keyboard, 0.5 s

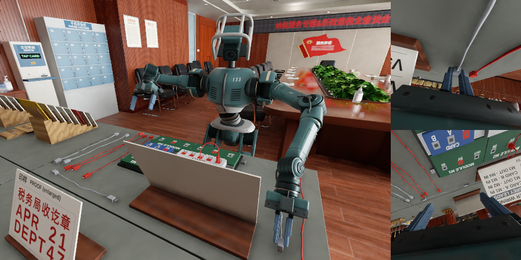R -266 246 881, -18 77 -61, 88 -14 -45, 110. L 234 484 361, -29 72 -63, 91 -1 -42, 15. Base. Camera 512, 0 38 92, 100 1 0

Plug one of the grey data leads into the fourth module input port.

L> a25 r67 w60 i12 l6 x15
